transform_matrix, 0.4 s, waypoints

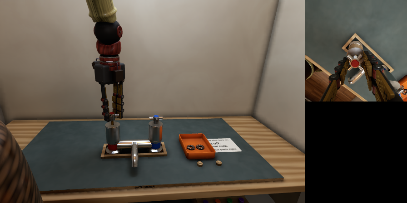R 586 -65 173, 0 0 -100, 86 -52 0, 35. Base. Camera -3 -287 448, 93 12 -34, 14 -99 3
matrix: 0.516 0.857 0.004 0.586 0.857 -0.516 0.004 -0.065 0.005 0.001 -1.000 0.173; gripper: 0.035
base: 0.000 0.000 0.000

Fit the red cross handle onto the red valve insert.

matrix: 0.516 0.857 0.010 0.585 0.857 -0.516 0.003 -0.065 0.008 0.007 -1.000 0.159; gripper: 0.000
